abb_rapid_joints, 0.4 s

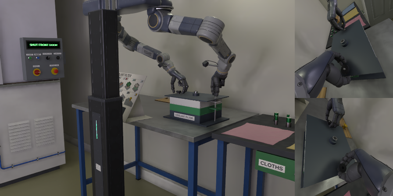R joints 87 77 -115 95 107 -41 -57, 405 -322 1032, 0 0 -100, 63 77 0, 23, tips 15 25 125, 24 64 126, 6 64 125, -10 43 56, -22 42 51. L joints 24 71 -114 95 57 -33 17, 399 -52 1016, -1 0 -100, -36 93 0, 46, tips 15 -16 124, 24 -78 125, 6 -77 125, -10 -40 66, -22 -39 59. Torso joints 791. Base. Camera -881 -1180 1270, 66 73 -17, 74 -67 -1
T_ROB_R: MoveAbsJ [87.3,76.6,-114.8,94.8,106.9,-41.1,-57.5], vmax, fine, tool0;
T_ROB_R: g_MoveTo 23.3;
T_ROB_R: Set_thumb [15.1,25.3,124.6];
T_ROB_R: Set_index [23.7,63.7,125.6];
T_ROB_R: Set_middle [6.1,63.6,125.4];
T_ROB_R: Set_ring [-10.2,42.9,55.9];
T_ROB_R: Set_little [-21.9,41.5,51.2];
T_ROB_L: MoveAbsJ [23.8,71.1,-113.6,94.7,57.3,-33.3,16.7], vmax, fine, tool0;
T_ROB_L: g_MoveTo 46.0;
T_ROB_L: Set_thumb [14.8,-16.3,124.2];
T_ROB_L: Set_index [23.9,-77.5,125.2];
T_ROB_L: Set_middle [6.5,-77.0,125.2];
T_ROB_L: Set_ring [-9.8,-40.2,65.6];
T_ROB_L: Set_little [-21.6,-38.8,59.3];
Set_torso [791.5];
Set_base [0.0,0.0,0.0];

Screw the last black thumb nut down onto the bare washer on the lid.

T_ROB_R: MoveAbsJ [87.2,76.3,-114.9,94.5,106.8,-41.0,-57.6], vmax, fine, tool0;
T_ROB_R: g_MoveTo 8.3;
T_ROB_R: Set_thumb [16.1,40.3,120.6];
T_ROB_R: Set_index [22.1,52.8,122.6];
T_ROB_R: Set_middle [6.0,60.6,124.0];
T_ROB_R: Set_ring [-10.5,42.3,56.4];
T_ROB_R: Set_little [-21.4,41.5,51.8];
T_ROB_L: g_MoveTo 45.9;
T_ROB_L: Set_thumb [14.9,-16.0,124.2];
T_ROB_L: Set_index [23.6,-77.6,125.4];
T_ROB_L: Set_middle [6.5,-77.5,125.2];
T_ROB_L: Set_ring [-9.8,-40.1,65.5];
T_ROB_L: Set_little [-21.4,-38.9,59.3];
